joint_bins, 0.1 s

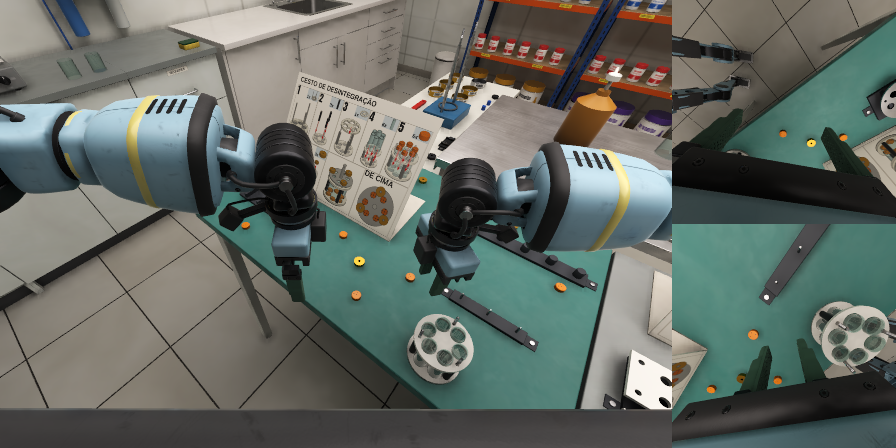R joints 101 41 -100 112 -96 80 -31, 414 -175 98, -1 -1 -100, -98 -21 1, 36. L joints 110 23 -102 106 -86 79 -9, 411 59 150, 0 -1 -100, 100 -1 0, 110. Torso joints 496. Base. Head 0 47. Camera 121 0 560, 68 0 -73, 0 -100 0

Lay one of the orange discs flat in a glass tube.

125 122 125 115 126 123 110 84 129 128 128 128 128 128 128 255 127 128 128 128 128 128
